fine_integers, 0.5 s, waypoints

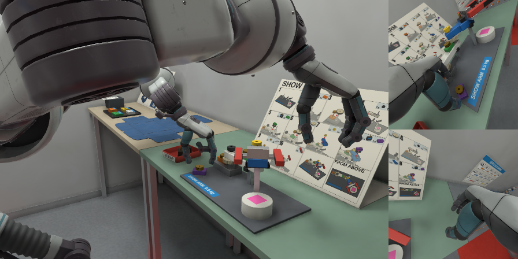R 772 -386 254, -2 -4 -100, 91 -41 0, 54, tips 21 21 153, 30 95 155, 5 95 155. L 611 55 51, 3 -1 -100, -91 42 -3, 38, tips 21 -18 153, 22 -98 155, 8 -55 93. Base. Camera 332 -915 458, 25 93 -28, 96 -26 -2
77177,-38607,25448,26197,16868,-600,5370,2146,2108,15287,2974,9499,15463,550,9537,15463,61099,5483,5112,-16799,26326,-319,3827,2133,-1785,15296,2167,-9834,15480,836,-5468,9301,0,0,0

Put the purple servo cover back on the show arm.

77182,-38614,25437,26199,16869,-603,5392,2148,2067,15270,2970,9494,15465,598,9480,15461,60456,4453,2146,-16758,26449,-373,2893,2133,-2485,15296,2168,-9304,15481,833,-5471,9313,6,-7,-1
